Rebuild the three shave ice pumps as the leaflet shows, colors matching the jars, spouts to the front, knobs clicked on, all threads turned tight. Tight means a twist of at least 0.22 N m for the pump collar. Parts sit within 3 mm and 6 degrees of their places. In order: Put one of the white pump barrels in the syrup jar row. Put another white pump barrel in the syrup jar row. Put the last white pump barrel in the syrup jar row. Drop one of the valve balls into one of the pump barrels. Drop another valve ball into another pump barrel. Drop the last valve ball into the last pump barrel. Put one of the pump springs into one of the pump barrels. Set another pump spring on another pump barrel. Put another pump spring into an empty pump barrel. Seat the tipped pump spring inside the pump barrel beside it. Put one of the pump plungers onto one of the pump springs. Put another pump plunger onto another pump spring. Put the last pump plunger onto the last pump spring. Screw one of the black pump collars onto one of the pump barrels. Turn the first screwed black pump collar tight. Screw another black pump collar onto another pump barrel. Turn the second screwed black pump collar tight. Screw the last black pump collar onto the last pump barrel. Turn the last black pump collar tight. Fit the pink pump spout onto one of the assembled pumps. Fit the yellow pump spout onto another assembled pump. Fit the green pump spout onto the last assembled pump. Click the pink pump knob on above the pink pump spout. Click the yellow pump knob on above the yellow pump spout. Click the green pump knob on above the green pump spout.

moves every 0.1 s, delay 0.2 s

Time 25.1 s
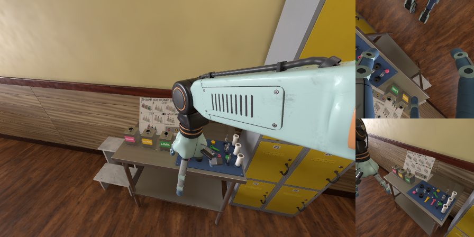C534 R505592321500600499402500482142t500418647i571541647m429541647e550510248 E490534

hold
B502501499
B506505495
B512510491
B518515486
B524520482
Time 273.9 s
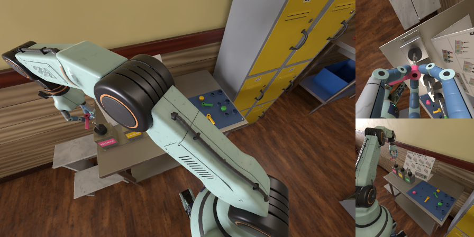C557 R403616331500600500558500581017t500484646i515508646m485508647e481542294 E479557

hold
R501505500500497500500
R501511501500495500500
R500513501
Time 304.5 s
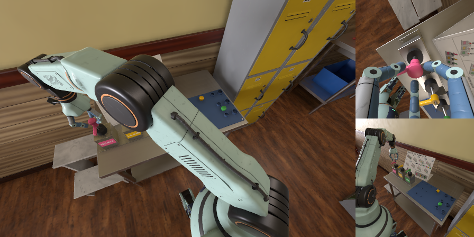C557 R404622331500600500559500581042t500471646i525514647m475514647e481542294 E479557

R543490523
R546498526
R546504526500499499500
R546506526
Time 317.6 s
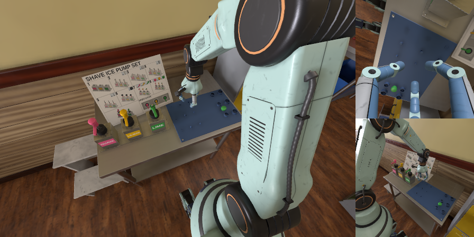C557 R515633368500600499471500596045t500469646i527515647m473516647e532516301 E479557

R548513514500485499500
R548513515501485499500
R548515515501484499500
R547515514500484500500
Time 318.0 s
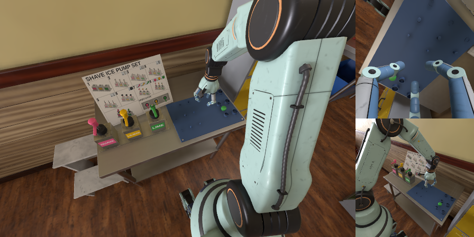C557 R537639375500600499450501586045t500469646i527515647m473516647e539519308 E479557

R547517514500485500500
R546519514500486499500
R541523513500487499500
R535526511501488499500
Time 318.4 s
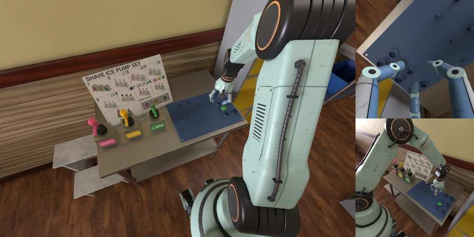C557 R555645380499600499433500574045t500469646i527515647m473516647e547525316 E479557

R521524507501493499500
R509520503501497499500
R503511501
R501504500500500500500
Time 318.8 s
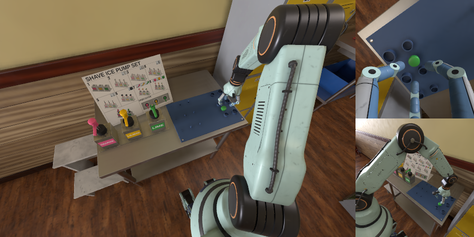C557 R570656385500600499422500562046t500469646i527515647m473516647e554533324 E479557

hold
hold
R499508499
R499517499
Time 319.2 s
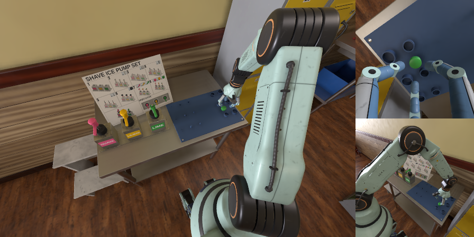C557 R570658385500600500421500562046t500469646i527515647m473516647e555534325 E479557

R500522500
R500521501t500504500i496498500m505497500
R500515500
R500509500t500504500i496498500
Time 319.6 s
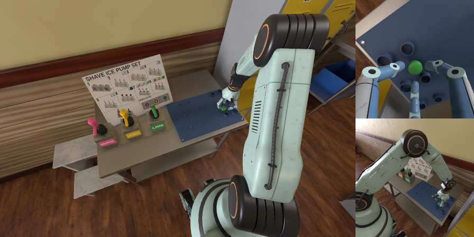C557 R570666385500600499421500562045t500470646i527515647m473516647e556538328 E479557

R500505499t500504500i496497500m505497500
Rt500504500i496497500m505497500
R500501500t500504500i496497500m505497500
Rt500504500i495498500m505497500
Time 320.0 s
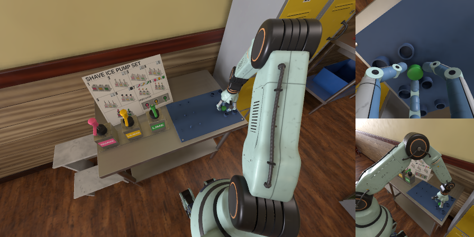C557 R570669385500600500421500562034t500475646i522512647m479512647e556540330 E479557

Rt500504501i499500500m501499500
Rt500505498i492496496m508495496
R500499500t500517491i477487486m523487485
R499492500t500527483i466480474m535480473
R495483499t500529482i464479472m536479470
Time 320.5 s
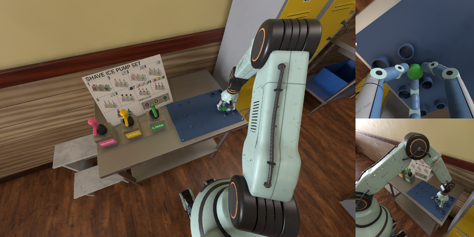C557 R570669385500600500421500562027t500478647i520511647m482510647e556540330 E479557

R484474495m535479471
R472469492
R463470490
R458472489
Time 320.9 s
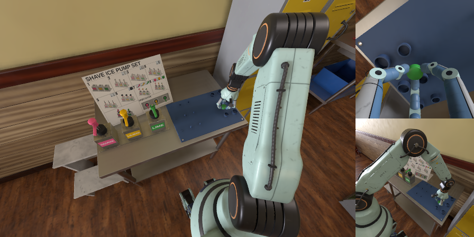C557 R567663384500600500421500562024t500480645i518510646m484510646e554536326 E479557

R456474488
R455475488
R455477488
R454477488
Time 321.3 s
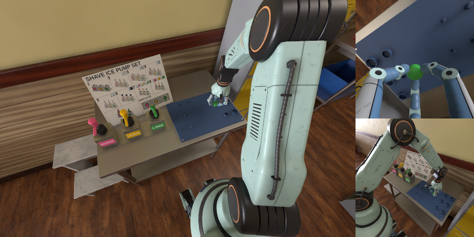C557 R549650379500600500421500562024t500480645i518510646m484510646e545526317 E479557

R454477488
R455477488
R455478488
R454478488
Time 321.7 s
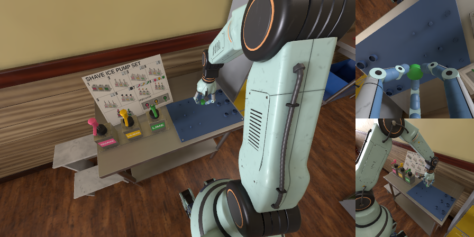C557 R529639374501600500421501562024t500480645i518510646m484510646e537519308 E479557

R454477488
R455477487
R454478487
R454478488
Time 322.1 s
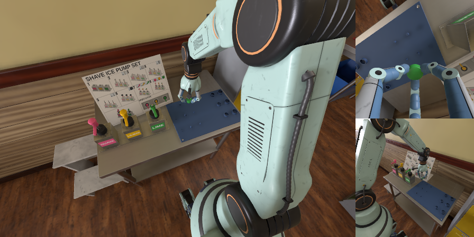C557 R509629368501600500421501562024t500480645i518510646m484510646e531516301 E479557

R454478488
R454479488
R453481488
R455485488
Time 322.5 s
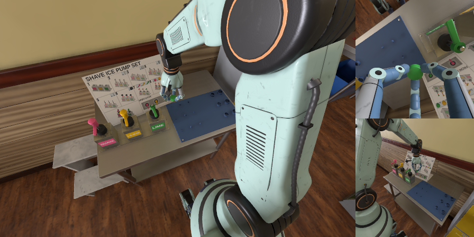C557 R489619363501600500421501562024t500480645i518510646m484510646e526514296 E479557

R464494491
R474503493
R486506497
R496505499
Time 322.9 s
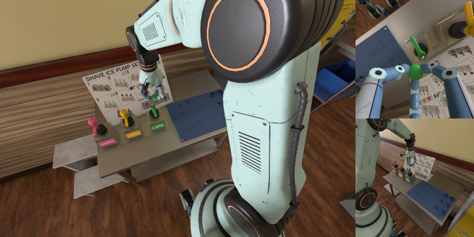C557 R470613357501600500421501562024t500480645i518510646m484510646e520516295 E479557

R500503500
hold
hold
R500506500
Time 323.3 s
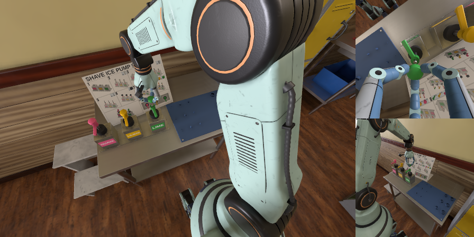C557 R467615356501600500421501562024t500480645i518510646m484510646e518517296 E479557

R500511500
R500513500
R500511500
R500510500
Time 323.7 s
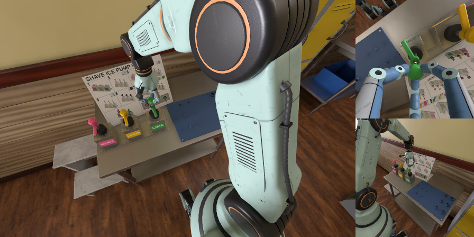C557 R467618356500600500421501562024t500480645i518510646m484510646e517517297 E479557

R500509500
R500509500
R500509500
R500509500
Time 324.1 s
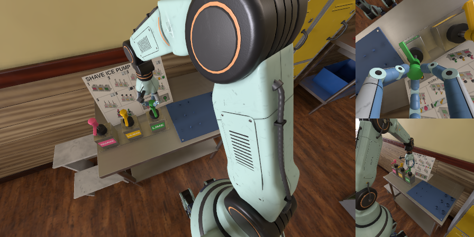C557 R466623356500600500421501562024t500480645i518510646m484510646e516519298 E479557

R500511500
R500515500
R500518500
R500518500
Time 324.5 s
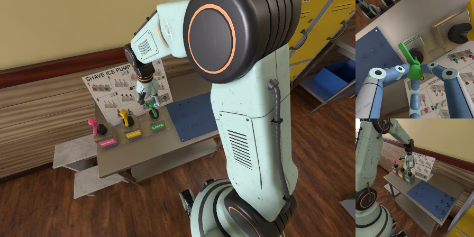C557 R466625357500600500421500562024t500480645i518510645m484510645e515519299 E479557

hold
hold
R500507500
R500499500t500521489i472484482m527484481
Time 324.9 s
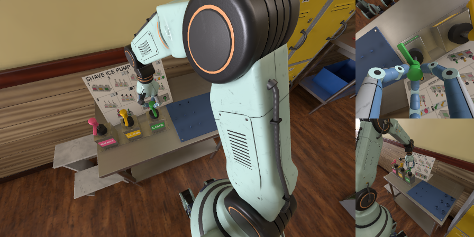C557 R466625357500600500421499562023t500480644i518510645m484510645e515519300 E479557

R500498501t500508497i489494495m510494495
Rt500499500i500501500m500501500
Rt500497500i502502500m498501500
Rt500497500i502502500m497502500
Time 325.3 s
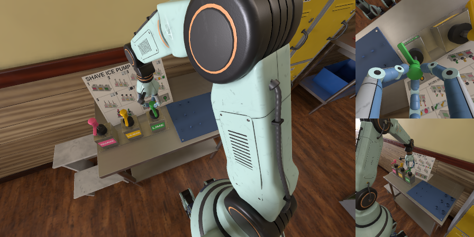C557 R467624356500600499421501562025t500479645i519510646m483510646e516519298 E479557

Rt500498499
hold
Rt500501500
R500498500t500494501i506503500m493504500
R500489500t500483502i515509501m483509501
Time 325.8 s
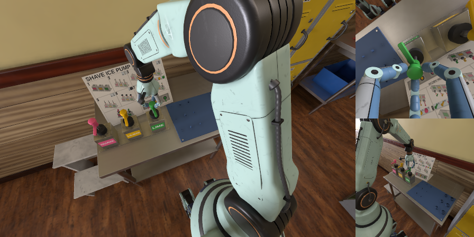C557 R467624356500600500421501562032t500476645i521512646m480512646e516519299 E479557

R500478499t500483502
R502465495t500488501
R504457489t500495500i505503500
R509462477
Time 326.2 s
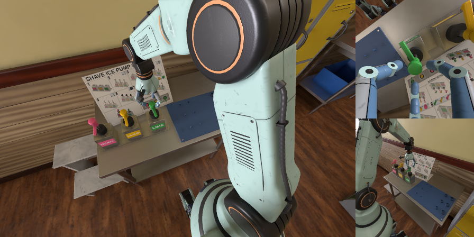C557 R467619356500600500421500562058t500462646i532518647m468519647e517518297 E479557

R513473467
R513485467
R509494475
R505498487
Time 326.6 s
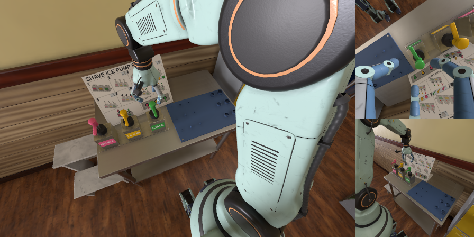C557 R470603347500600500421500562069t500457647i537521647m464521647e525510286 E479557

hold
hold
hold
hold
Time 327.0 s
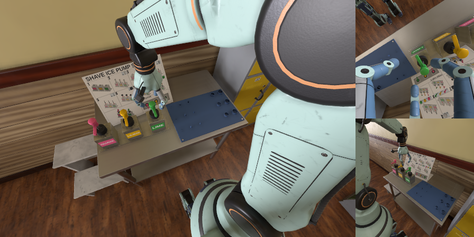C557 R473602340500600500421500562069t500457646i537521647m464521647e529508281 E479557

hold
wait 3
R500500499
hold
hold
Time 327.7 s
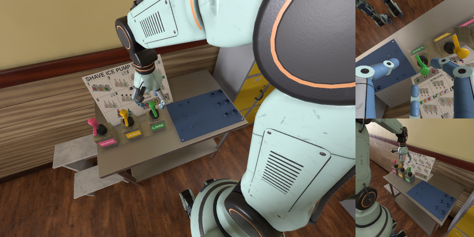C557 R473602340500600500421501562069t500457646i537521647m464521647e529508281 E479557

hold
hold
hold
hold
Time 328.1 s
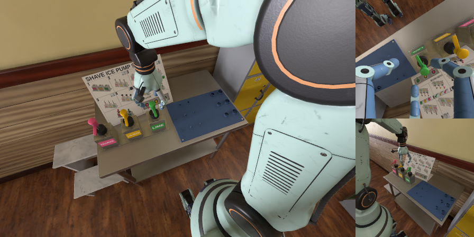C557 R473602340500600500421501562069t500457646i537521647m464521647e529508281 E479557

hold
hold
hold
hold
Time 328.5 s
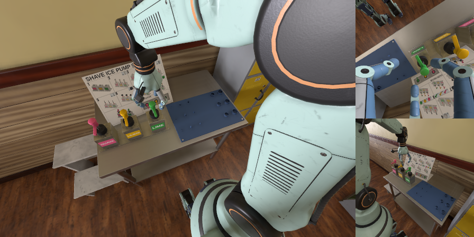C557 R473602340500600500421501562069t500457646i537521647m464521647e529508281 E479557

done
